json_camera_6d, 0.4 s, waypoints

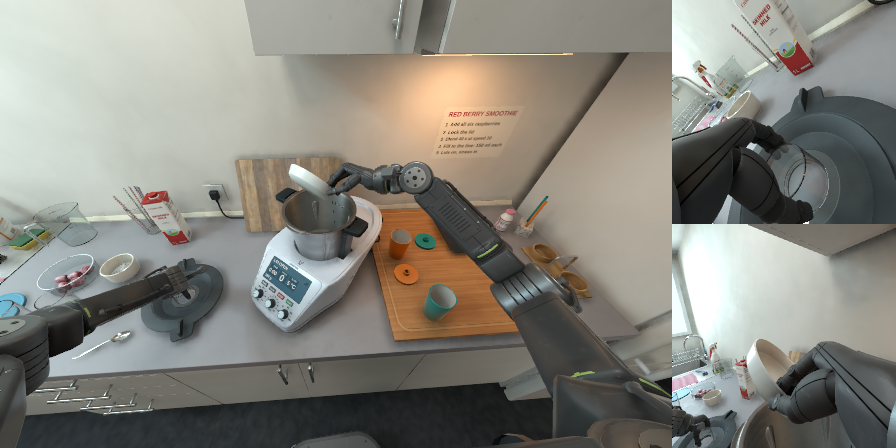R -17 -82 545, -81 54 23, -42 -81 42, 0, tips 14 34 104, 18 45 106, 4 44 105, -10 48 101, -23 39 91. L -512 221 742, -8 69 72, 84 44 -33, 57, tips 13 -4 104, 20 -74 106, 5 -74 105, -8 -34 55, -18 -33 50. Base. Head -7 43. Camera 707, 0 -73 -69
{"right": {"position": [-0.017, -0.082, 0.545], "rotation": [-0.409, -0.239, -0.880, -0.422, -0.806, 0.415], "gripper": 0.000, "thumb": [0.014, 0.034, 0.104], "index": [0.018, 0.045, 0.106], "middle": [0.004, 0.044, 0.105], "ring": [-0.010, 0.048, 0.101], "little": [-0.023, 0.039, 0.091]}, "left": {"position": [-0.512, 0.221, 0.742], "rotation": [0.543, -0.578, 0.609, 0.837, 0.437, -0.330], "gripper": 0.057, "thumb": [0.013, -0.004, 0.104], "index": [0.020, -0.074, 0.106], "middle": [0.005, -0.074, 0.105], "ring": [-0.008, -0.034, 0.055], "little": [-0.018, -0.033, 0.050]}, "base": [0.000, 0.000, 0.000], "head": [-0.121, 0.751]}

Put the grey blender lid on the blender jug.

{"right": {"position": [-0.017, -0.081, 0.547], "rotation": [-0.236, -0.481, -0.844, -0.374, -0.757, 0.536], "gripper": 0.000, "thumb": [0.017, 0.068, 0.083], "index": [0.015, 0.021, 0.094], "middle": [0.004, 0.037, 0.101], "ring": [-0.010, 0.047, 0.100], "little": [-0.023, 0.041, 0.092]}, "left": {"position": [-0.512, 0.222, 0.742], "rotation": [0.542, -0.578, 0.609, 0.837, 0.437, -0.330], "gripper": 0.038, "thumb": [0.016, -0.045, 0.095], "index": [0.019, -0.054, 0.104], "middle": [0.004, -0.054, 0.101], "ring": [-0.008, -0.034, 0.052], "little": [-0.017, -0.033, 0.047]}, "base": [0.000, 0.000, 0.000], "head": [-0.119, 0.751]}
